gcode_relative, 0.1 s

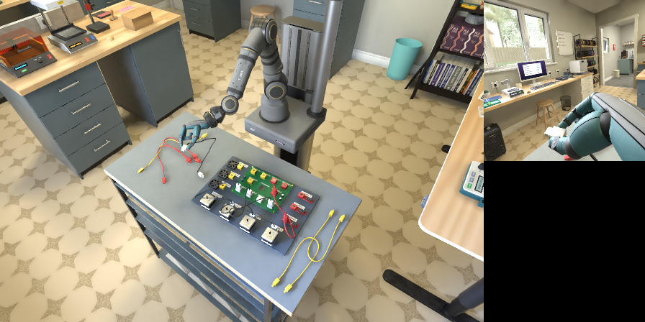R 574 -37 1041, 80 23 -56, 38 -91 17, 5, tips 13 28 104, 13 54 106, 5 38 53. Base. Camera 1014 614 1758, -51 -45 -73, -62 78 -5

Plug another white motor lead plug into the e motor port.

G91 G1 X0.4 Y2.4 Z-1.1 A3.4 B-0.7 C-2.0 S0.0
